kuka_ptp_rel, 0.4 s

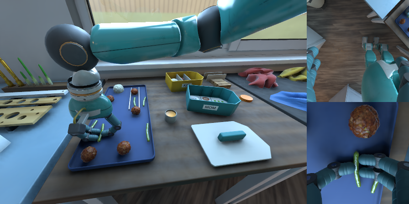R joints 62 42 -65 105 61 -82 18, 415 -88 3, 7 9 -99, 58 81 11, 4, tips 0 -12 128, 12 9 131, -12 9 131. L joints 126 88 -73 121 -50 104 -24, 298 239 424, 0 0 -100, 0 -100 0, 126, tips 0 75 145, 12 -74 147, -12 -74 147. Torso joints 476. Base. Head -46 36. Camera 169 -63 266, 57 -58 -58, -72 -70 0

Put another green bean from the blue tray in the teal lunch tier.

R: PTP_REL {A1 0.18, A2 0.18, A3 0.18, A4 0.46, A5 0.25, A6 -0.35, A7 0.23}
R: GRIP(0.5)
R: SET_thumb({thumb_x 0.0, thumb_y 1.8, thumb_z -1.9})
R: SET_index({index_x 0.0, index_y -3.2, index_z -1.3})
R: SET_middle({middle_x 0.0, middle_y -2.0, middle_z -0.9})
L: PTP_REL {A1 0.00, A2 0.05, A3 0.01, A4 0.05, A5 0.02, A6 -0.01, A7 0.00}
